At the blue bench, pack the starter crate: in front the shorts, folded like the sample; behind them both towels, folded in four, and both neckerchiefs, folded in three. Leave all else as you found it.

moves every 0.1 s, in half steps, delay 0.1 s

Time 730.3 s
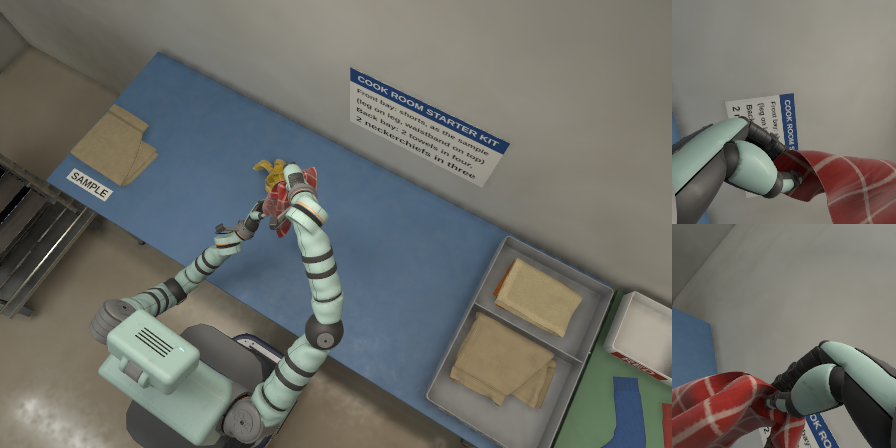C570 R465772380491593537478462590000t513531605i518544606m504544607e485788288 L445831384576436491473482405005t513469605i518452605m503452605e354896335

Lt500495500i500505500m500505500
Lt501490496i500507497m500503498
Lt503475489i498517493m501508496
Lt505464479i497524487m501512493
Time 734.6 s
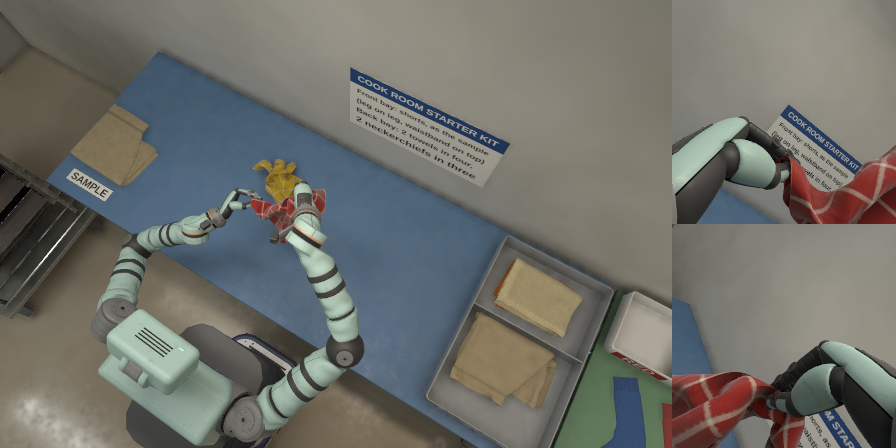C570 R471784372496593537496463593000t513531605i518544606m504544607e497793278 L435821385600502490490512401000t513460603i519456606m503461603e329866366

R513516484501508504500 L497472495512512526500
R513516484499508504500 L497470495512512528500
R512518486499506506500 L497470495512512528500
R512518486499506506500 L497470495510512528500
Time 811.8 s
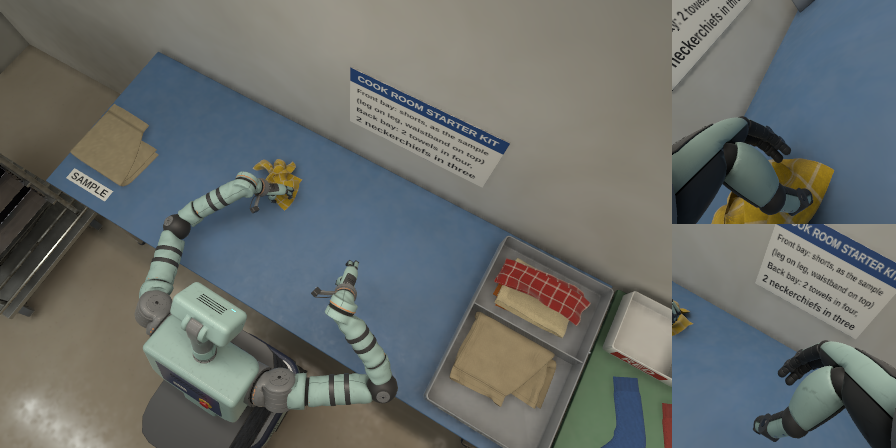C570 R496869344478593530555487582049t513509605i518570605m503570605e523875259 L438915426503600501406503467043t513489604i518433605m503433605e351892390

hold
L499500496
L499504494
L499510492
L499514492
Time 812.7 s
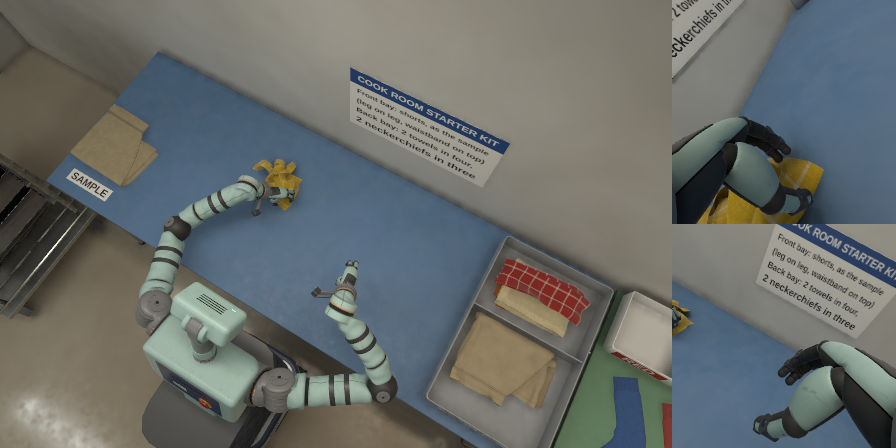C570 R496870344478593529555487582049t513509605i518570605m503570605e523875259 L439919425503600501406503467043t513489604i518433605m503433605e350895389

L498516498
L498514498
L498512500
L498508500
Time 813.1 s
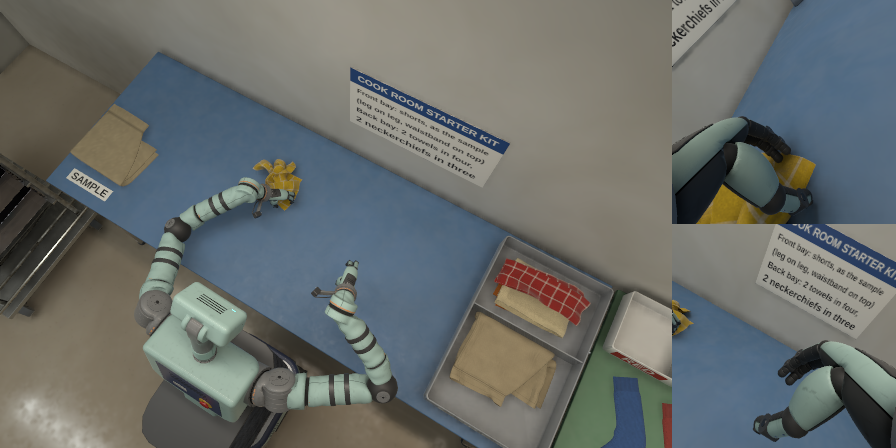C570 R496870344478593529555487582049t513509605i518570605m503570605e523875259 L439924425503600501406503467043t513489604i518433605m503433605e350897389

hold
L496502497
hold
Lt500501501
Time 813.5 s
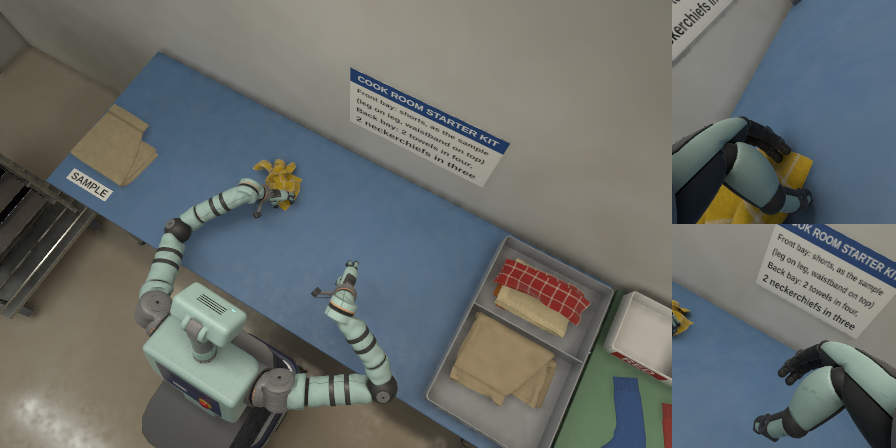C570 R496870344478593529555487582049t513509605i518570605m503570605e523875259 L439925425503600501406503467042t513488604i518433605m503433605e350897389

Lt500498501i500503500m500502500
Lt500495500i500505500m500505500
hold
Lt500495500i500505500m500505500
L500502500i500505500m500505500
Li500505500
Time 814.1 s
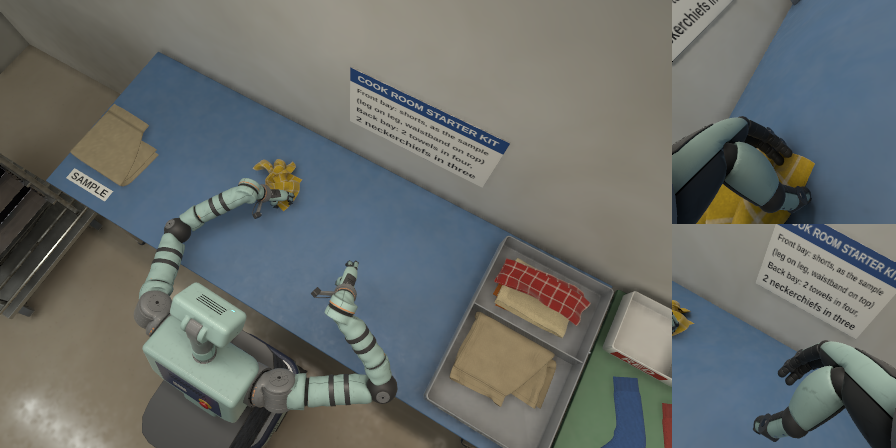C570 R496870344478593529555487582049t513509605i518570605m503570605e523875259 L439924425503600501406503467035t513486604i518439605m503438605e350897389

Lt500495500i500505500m500504500
Lt500495500i500505500m500504500
Lt500494500i500505500m500504500
Lt500494500i500505500m500504500
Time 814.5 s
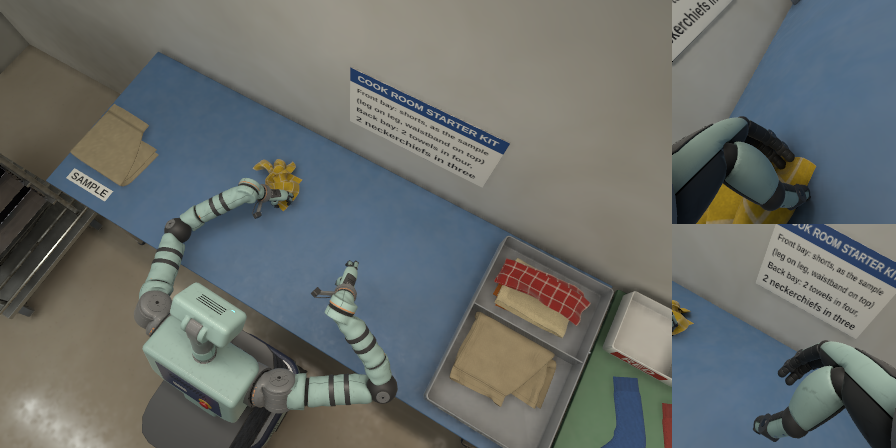C570 R496870344478593529555487582049t513509605i518570605m503570605e523875259 L439924425503600501406503467026t513484605i518445605m503444605e350897389

Lt500494500i500505500m500504500
Lt500493499i500505500m500504500
Lt500493499i500505500m500505500
Lt500493500i500505500m500505500
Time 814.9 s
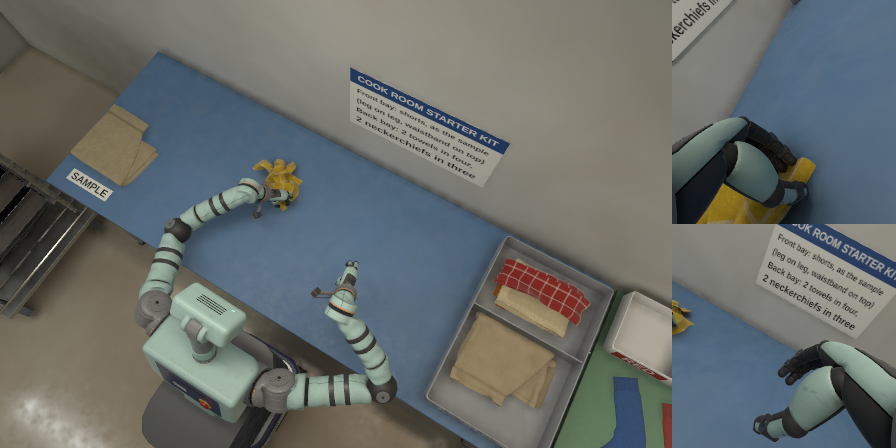C570 R496870343478593529555487582049t513509605i518570605m503570605e523875259 L439924425503600501406503467019t513480605i518450605m503448605e350897389

Lt500494500i500506500m500505500
Lt500494500i500506500m500505500
Lt500492499i500507499m500505500
Lt500492499i500507498m500505500
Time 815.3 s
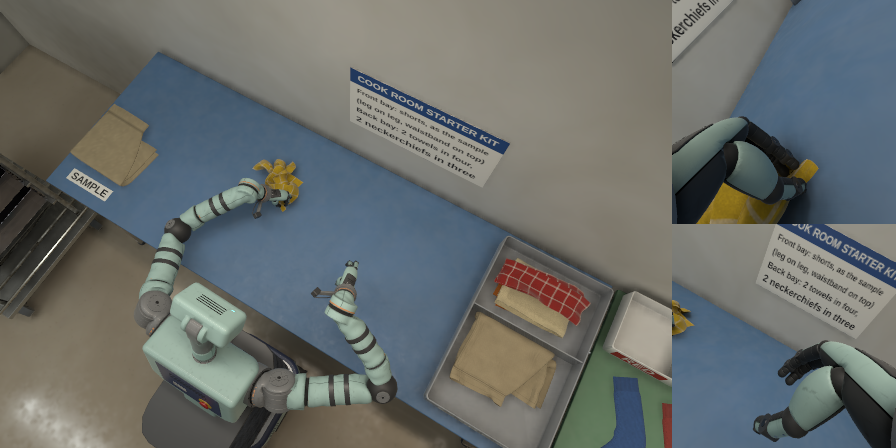C570 R496870343478593529555487582049t513509605i518570605m503570605e523875259 L439924425503600501406503467009t512477605i518456606m503454605e350897389

Lt500492499m500505500
Lt500492499m500505500
Lt500495499i499503499m500502500
Lt502482494i498512495m501505497
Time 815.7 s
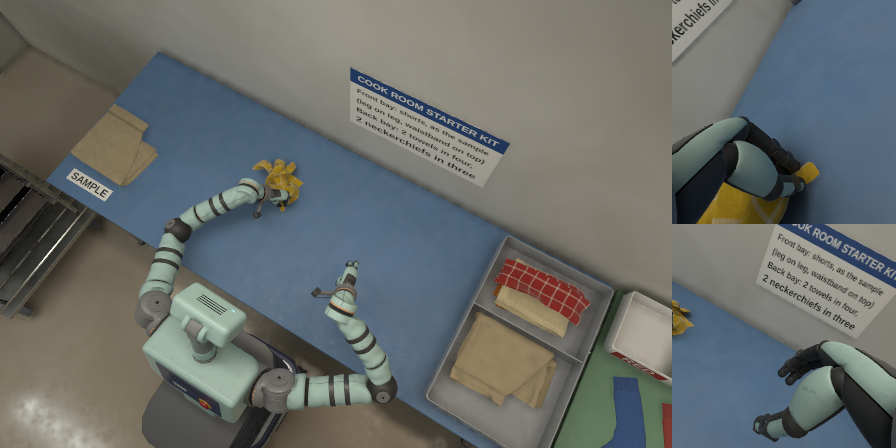C570 R496870343478593529555487582049t513509605i518570605m503570605e523875259 L439924425503600501406503467004t512475606i518458606m503458606e350897389

Lt504469487i497520490m501510494
Lt505462479i497525485m501512492
Lt505464481
L498502498
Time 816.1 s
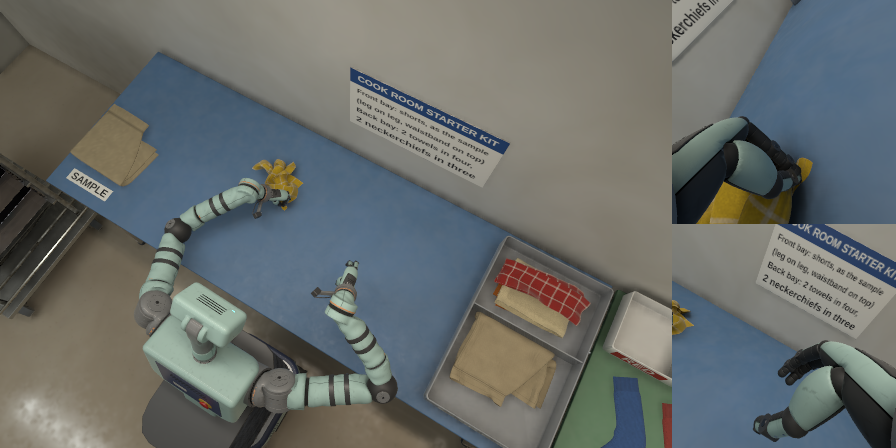C570 R496870344478593529555487582049t513509605i518570605m503570605e523875259 L439925425503600501406503467000t512467603i517466602m504460604e350897389

Li497517489m500511494
Li497517488
Lt506468482m501512494
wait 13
L498492500
L498482500
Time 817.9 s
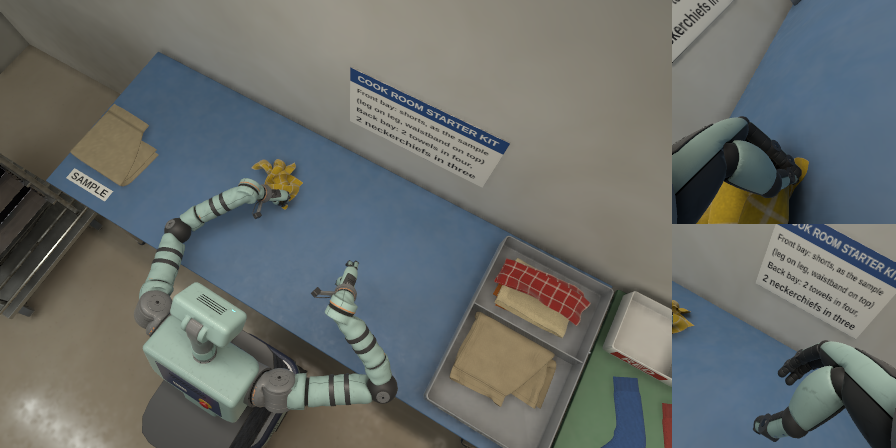C570 R496870344478593529555487582049t513509605i518570605m503570605e523875259 L439925425503600501406503467000t511466603i517466602m503459605e350897389

L498470498t507469482m502514493
L496462497m502514492
L496458497
L498460498m502515491
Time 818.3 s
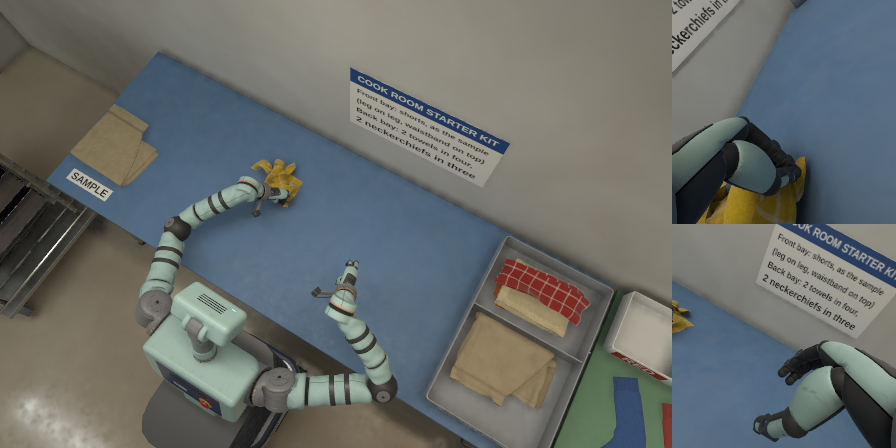C570 R496870344478593529555487582049t513509605i518570605m503570605e523875259 L439918425503600501406503467000t510464603i517466602m503458606e350894390

L498460498500498498500
L498460498503496496500
L499462496503496496500
L499460494503496496500
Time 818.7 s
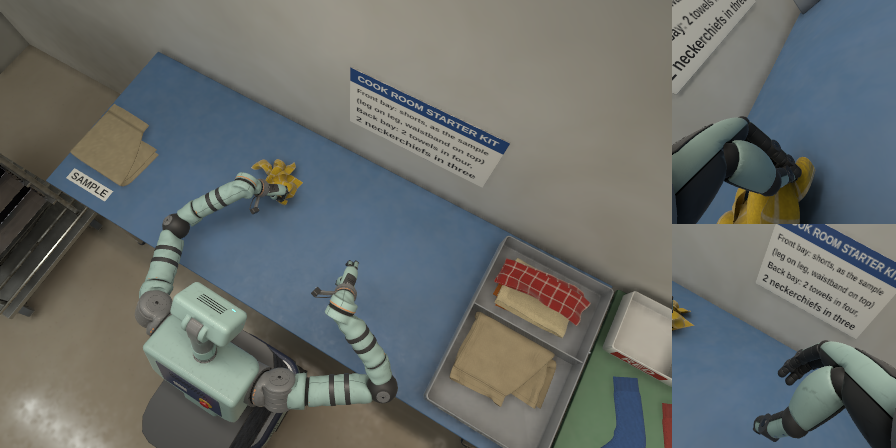C570 R496870344478593529555487582049t513509605i518570605m503570605e523875259 L439911425504600502406505466000t510464603i517466602m503458606e350891390

L499460494501496496500
L499462492501496496500
L500460490501496496500
L500460488500494498500
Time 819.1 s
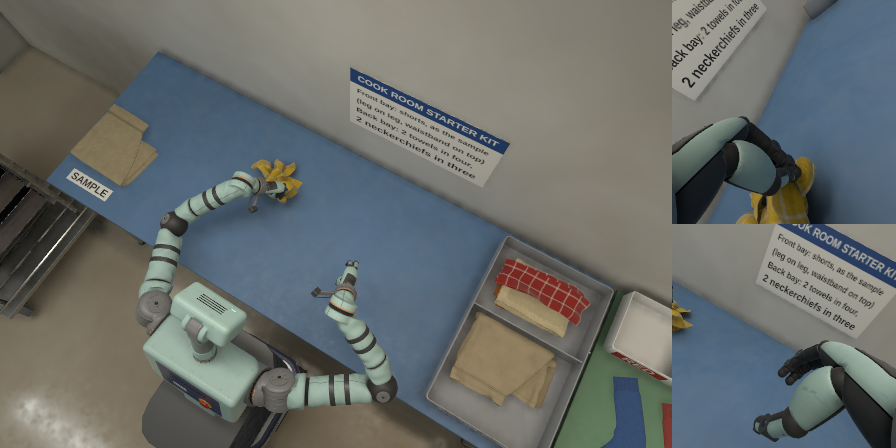C570 R496870344478593529555487582049t513509605i518570605m503570605e523875259 L439903424507600503407508463000t510464603i517466602m503458606e350887391

L500462488502494498500
L500462488503496496500
L500462486501496496500
L502462484501496496500
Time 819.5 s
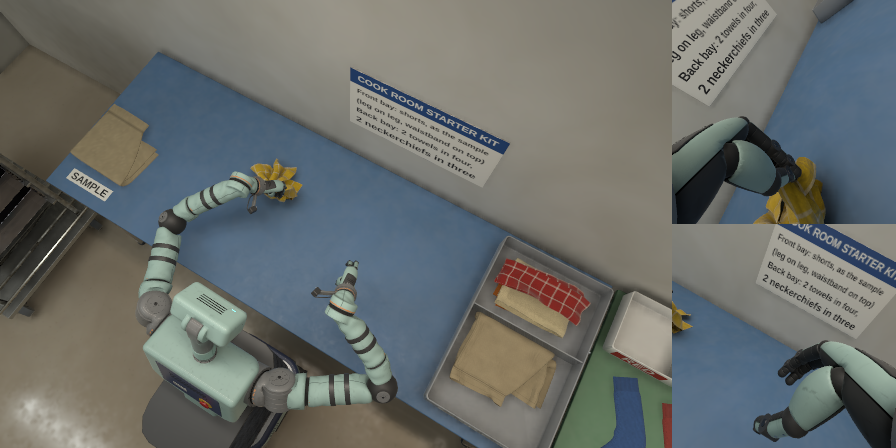C570 R496870344478593529555487582049t513509605i518570605m503570605e523875259 L440895422509600504409510459000t510463603i517466602m503458606e350883391

L502462484503494496500
L501462484503494496500
L500468486
L500478490500498498500
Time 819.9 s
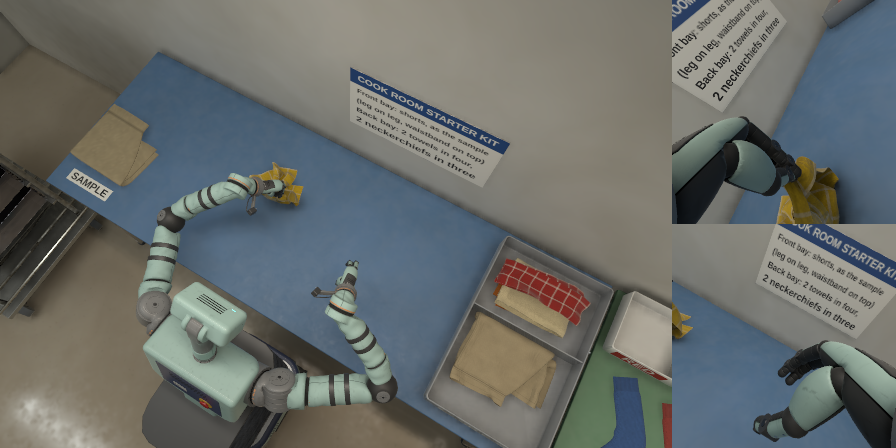C570 R496870344478593529555487582049t513509605i518570605m503570605e523875259 L441887418511599506411513456000t510463603i517466602m503458606e350879392

L499488496
hold
hold
hold
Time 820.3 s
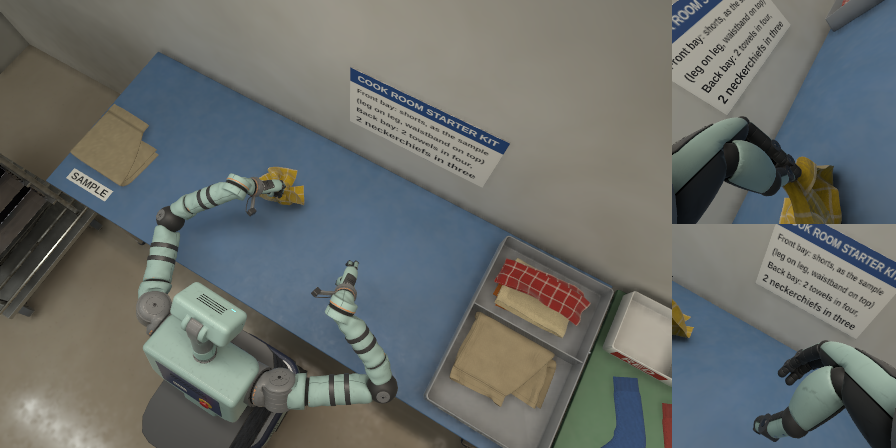C570 R496870344478593529555487582049t513509605i518570605m503570605e523875259 L441885418512599506412514455000t510463603i517466602m503458606e350877392

hold
hold
L499484496500498498500
L499470496
L497456493503496496500
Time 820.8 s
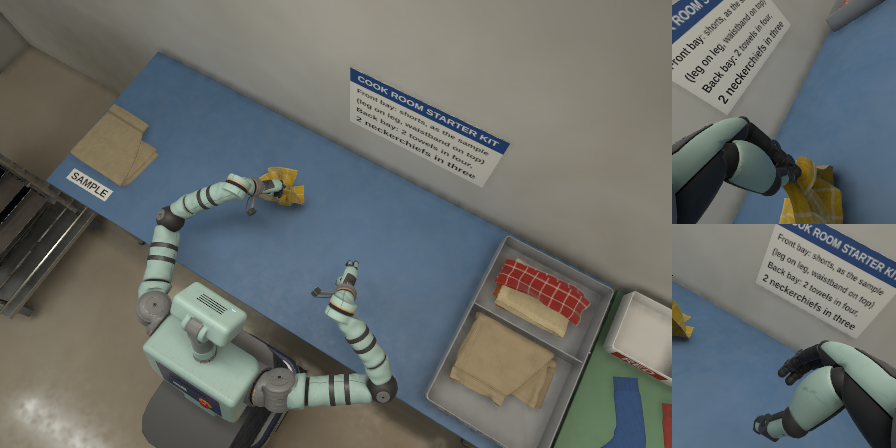C570 R496870344478593529555487582049t513509605i518570605m503570605e523875259 L441884417513599506412514454000t510463603i517466602m503458606e350877392

L498446490503494494500
L500442488503494496500
L500442488503494496500
L500442486503494494500
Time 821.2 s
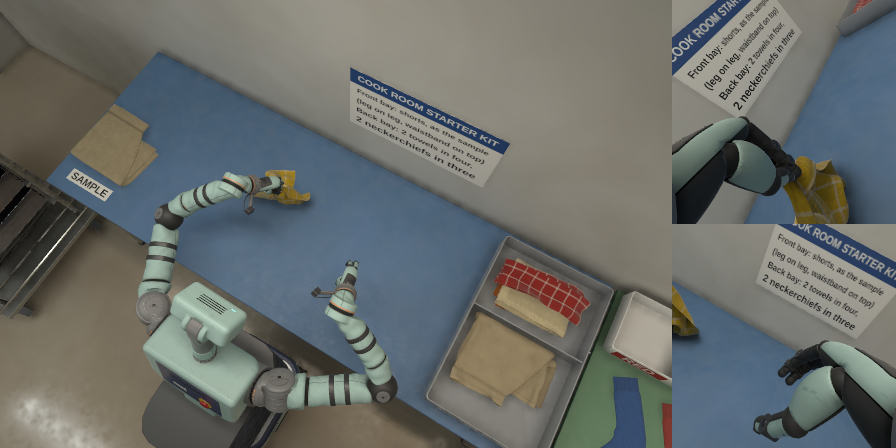C570 R496870344478593529555487582049t513509605i518570605m503570605e523875259 L441872416515598509415517451000t510463603i517466602m503458606e352869391

L501444484503494494500
L501444484503494496500
L501444484503494496500
L502446484503496494500
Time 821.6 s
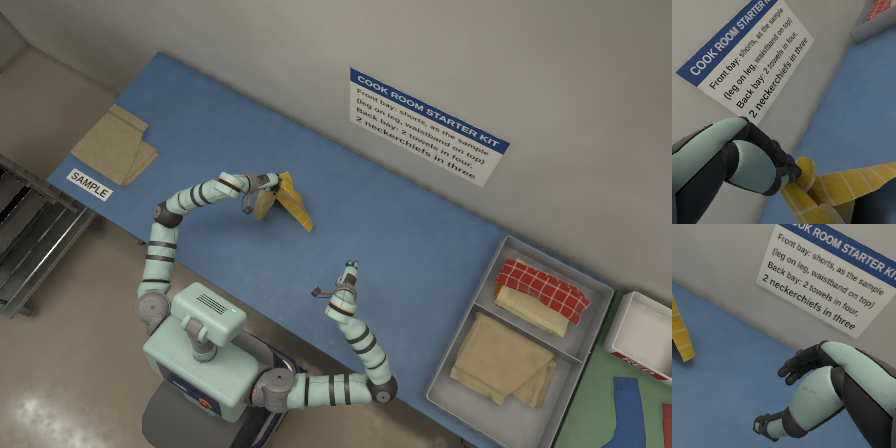C570 R496870344478593529555487582049t513509605i518570605m503570605e523875259 L442861413518598511417521448000t510463603i517466602m503458606e353864391

L503446482503496494500
L501446482503494496500
L501448480505494497500
L503448478505494495500
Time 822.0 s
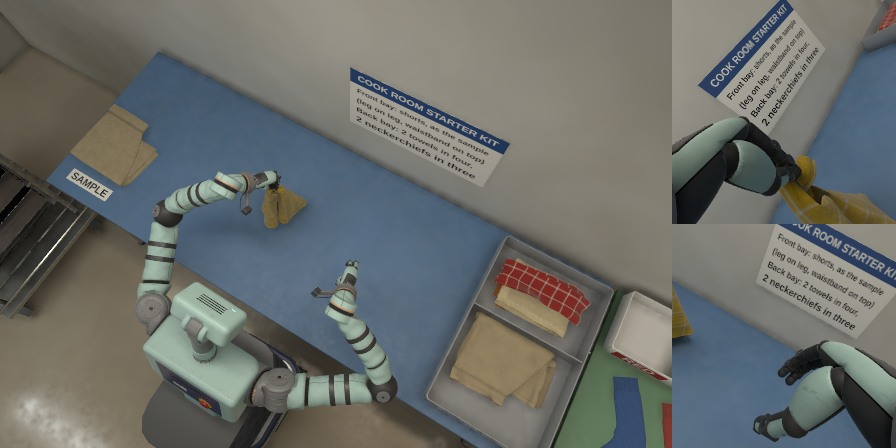C570 R496870344478593529555487582049t513509605i518570605m503570605e523875259 L443850410520597514420524445000t510463603i517466602m503458606e355856389

L504446476503494494500
L506448477503494496500
L506450475505494497500
L507448471503494494500
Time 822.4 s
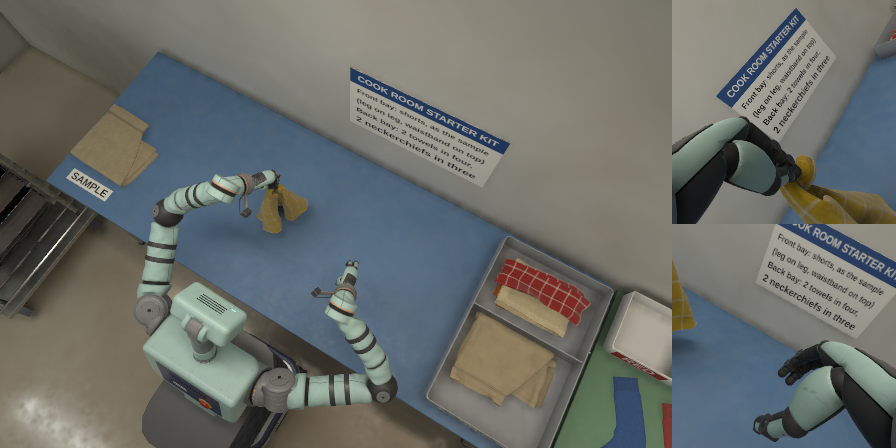C570 R496870344478593529555487582049t513509605i518570605m503570605e523875259 L445837405523596518424529442000t511463603i517466602m503458606e359847386

L507448471503494494500
L507450471503496496500
L507452471505496497500
L506460475503496496500
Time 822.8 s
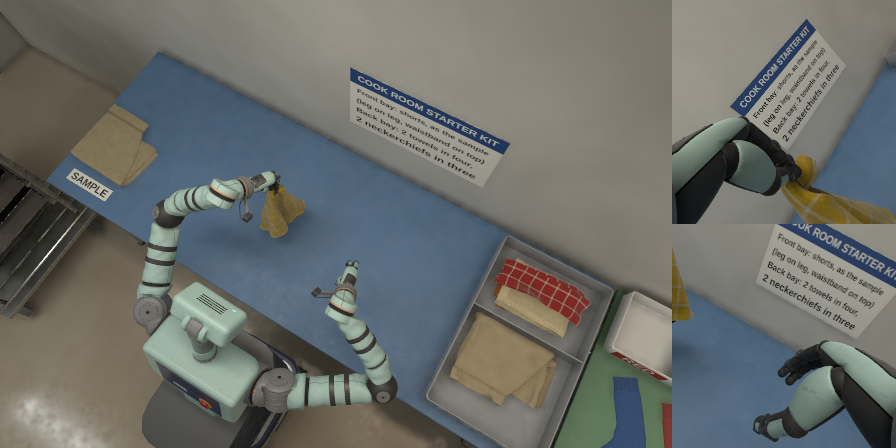C570 R496870344478593529555487582049t513509605i518570605m503570605e523875259 L447828399525595520427532440000t511463603i517466602m503459606e362842383

L503472480503496496500
L500484490
hold
L496498499
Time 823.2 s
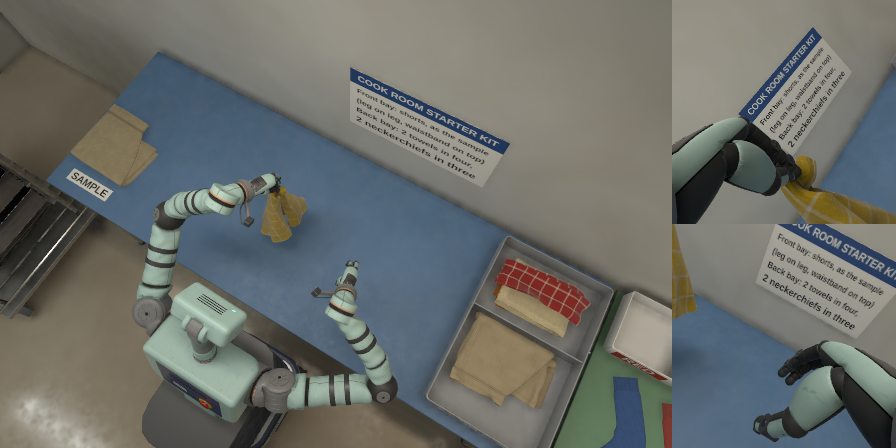C570 R496870344478593529555487582049t513509605i518570605m503570605e523875259 L448822395526594523429535438000t511463603i517466602m503459606e365837380

hold
hold
hold
hold
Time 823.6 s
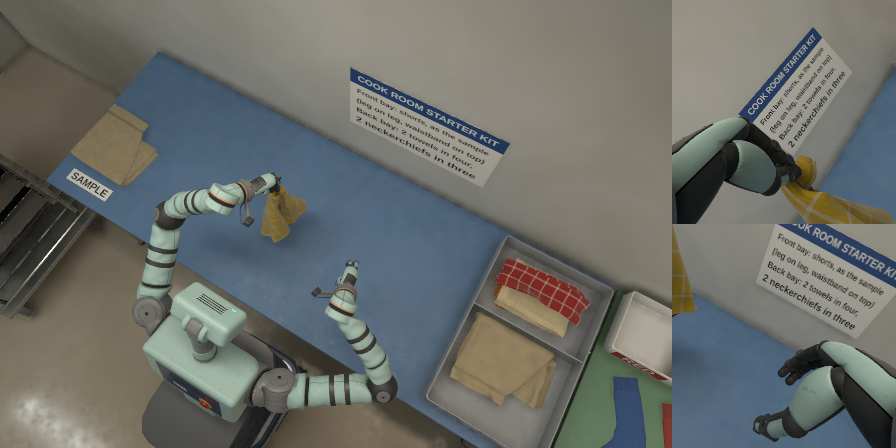C570 R496870344478593529555487582049t513509605i518570605m503570605e523875259 L448822395526594523429535438000t511463603i517466602m503459606e364837380

L496498499
hold
hold
hold
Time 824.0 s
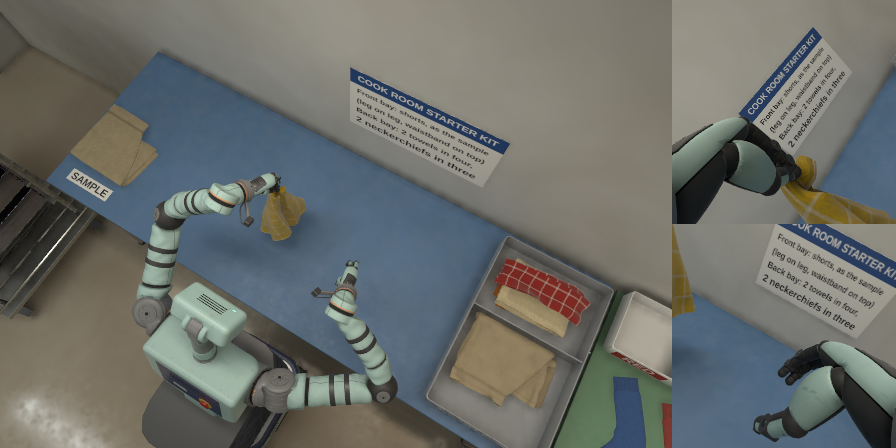C570 R496870344478593529555487582049t513509605i518570605m503570605e523875259 L448822396526594523429535438000t511463603i517466602m503459606e364837380

L496496497
R496488497e498480490 L495488495e504496499
R497474495e494450473 L493474495e499480492
R495460493502500498500e491434468 L491460493e494462487
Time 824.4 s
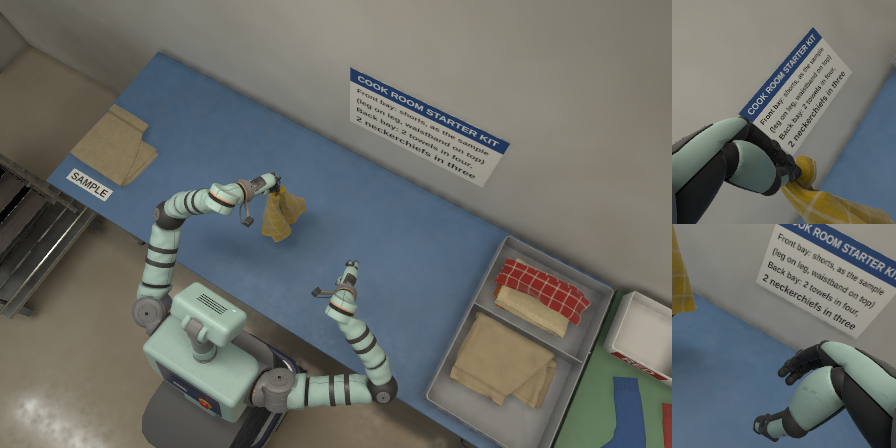C570 R496868344478593529555487582049t513509605i518570605m503570605e523869255 L448821395526594523429534438000t511463603i517466602m503459606e364835379

R495452493e488432476 L491452493e495456483
R496444497e488432484 L495444495e499452480
R498450500e489444492 L498450500502500500500e501456482
R498454502e491448493 L498454500e499456484
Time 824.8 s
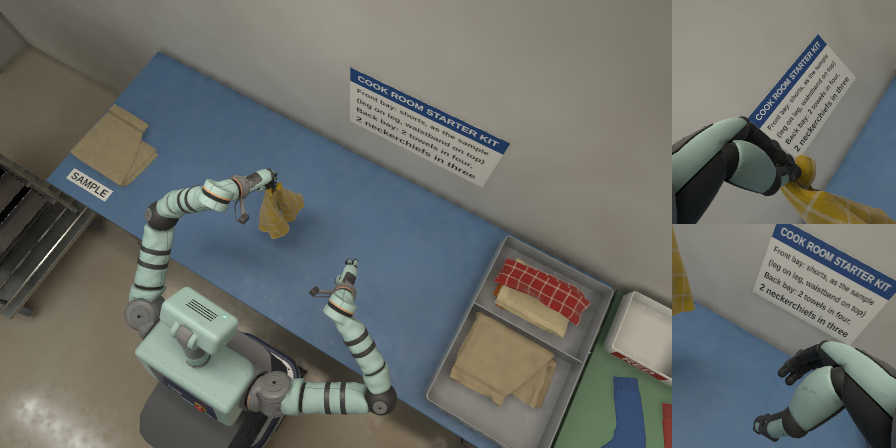C570 R495859342479593530555486582049t513509605i518570605m503570605e521857251 L447811394526594523429535438000t511463603i517466602m503459606e363826376

R498460502e491454493 L498460500e498462488
R496458499e491454495 L496460499e498462488
R498456498e491452495 L496456499e498458486
R498452498e491452495 L498454500e501456484
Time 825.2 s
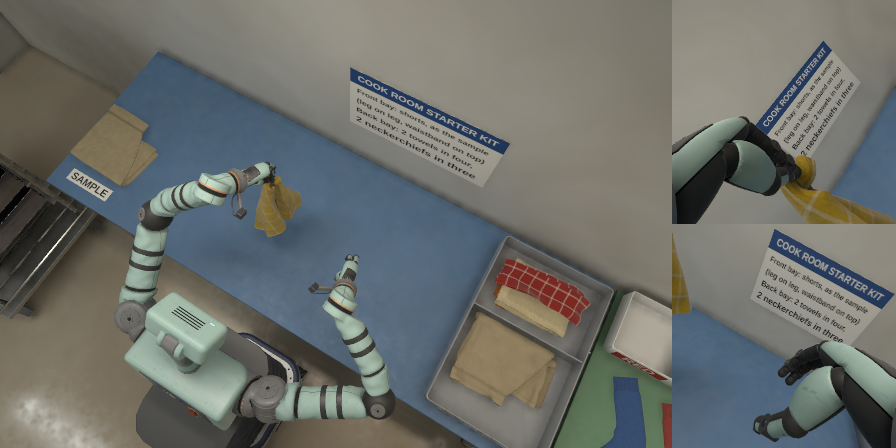C570 R496849343479593530555486582049t513509605i518570605m503570605e519845249 L447801394526594524429535439000t511463603i517466602m503459606e362816372

R498454500e492452497 L498456500e500458486
R498456502e492454499 L498458502e502460486
R498460502e492456499 L498460502e502462486
R498462500e494460499 L498464502e504466488
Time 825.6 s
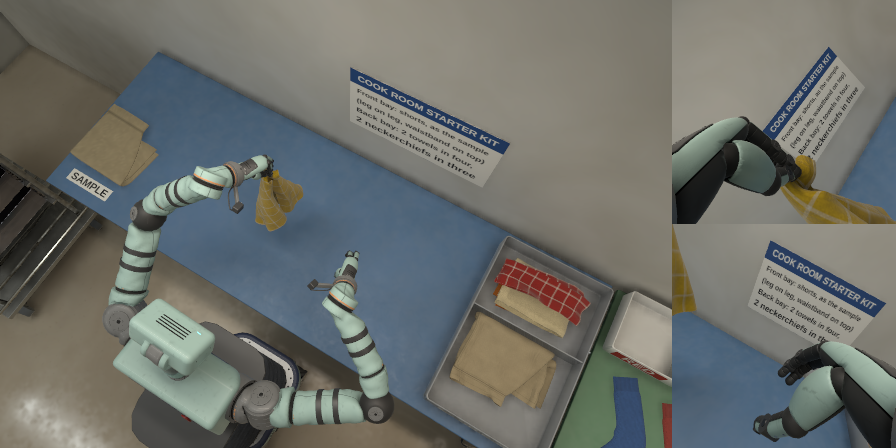C570 R496839343479593530555486582049t513509605i518570605m503570605e517834247 L447792394526594524429535439000t511463603i517466602m503459606e362806368

R498462500500500500500e494462499 L498462502e504466488
R498460502e494458501 L498460502e504464488
R496460499e494456501 L498462500498500500500e506464489
R496466499500500500500e494458497 L496468501e503468492
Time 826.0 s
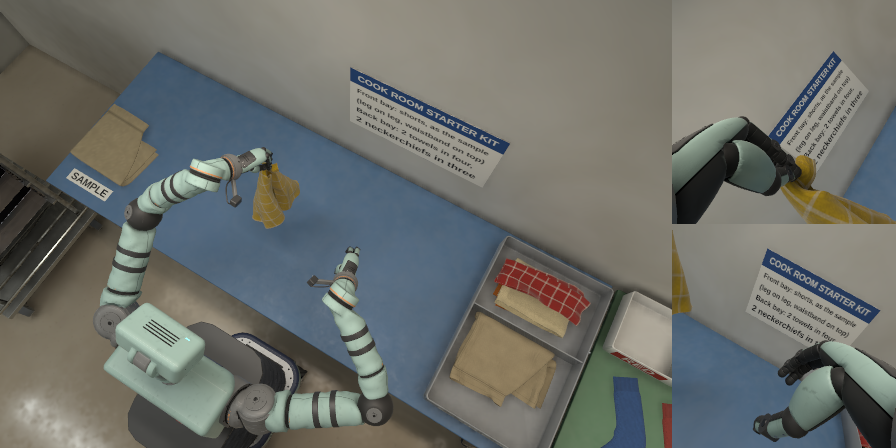C570 R496831343479593530555486582049t513509605i518570605m503570605e515824246 L448784395526594523429535439000t511463603i517466602m503459606e362798366

R498480502e496468497 L498480502e503480496
Re498484502 L498492502e508492499
L498498502
R500496500500500500500 L498498502
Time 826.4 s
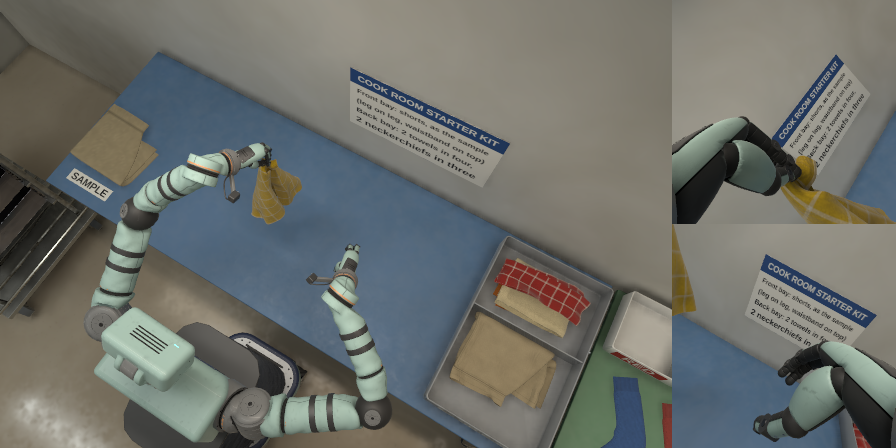C570 R496827343478593530555486582049t513509605i518570605m503570605e514817245 L448780395526594523429534438000t511463603i517466602m503459606e363793365

hold
R496492497500500500500
hold
R494494497
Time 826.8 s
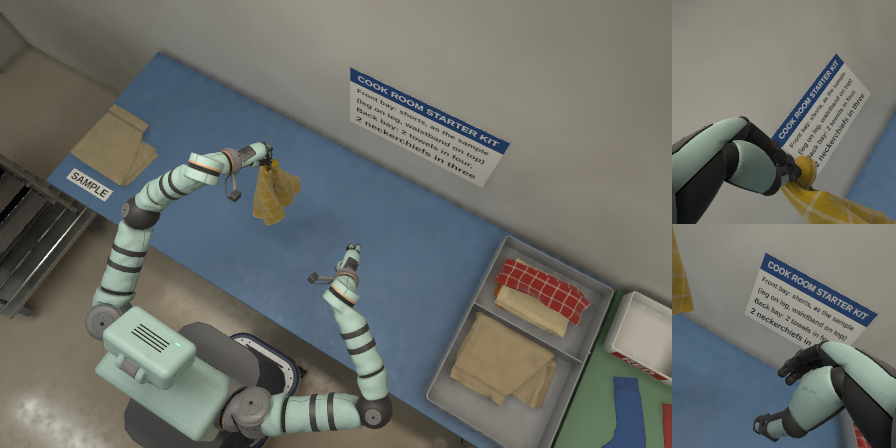C570 R496827344478593529555487582049t513509605i518570605m503570605e514817245 L448780396526594522429534438000t511463603i517466602m503459606e363793365

hold
hold
hold
hold
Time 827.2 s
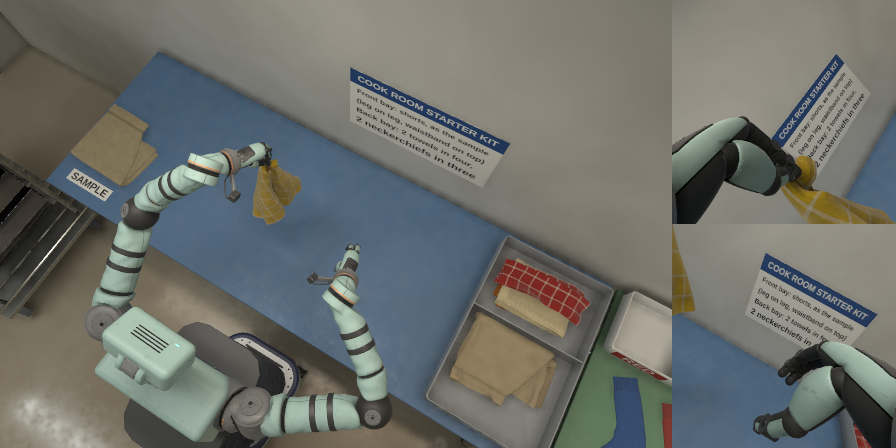C570 R496827344478593529555487582049t513509605i518570605m503570605e514817245 L448780396526594523429534438000t511463603i517466602m503459606e363793365

hold
hold
hold
hold
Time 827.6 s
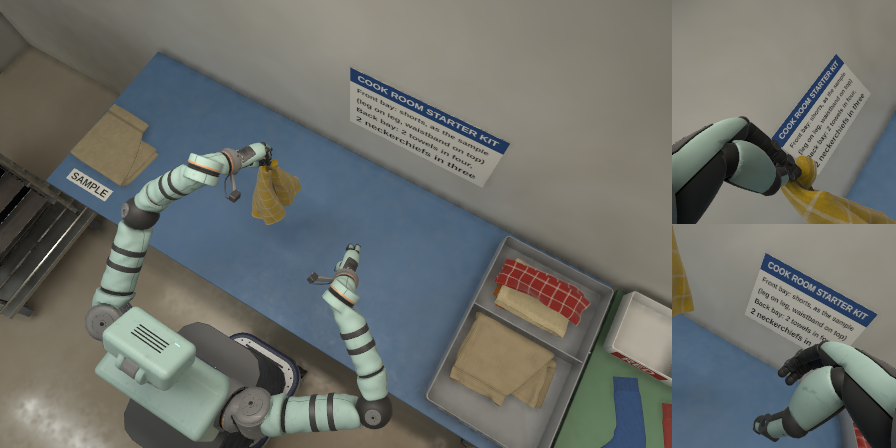C570 R496827344478593529555487582049t513509605i518570605m503570605e514817245 L448780396526594523429534438000t511463603i517466602m503459606e363793365

hold
hold
hold
hold
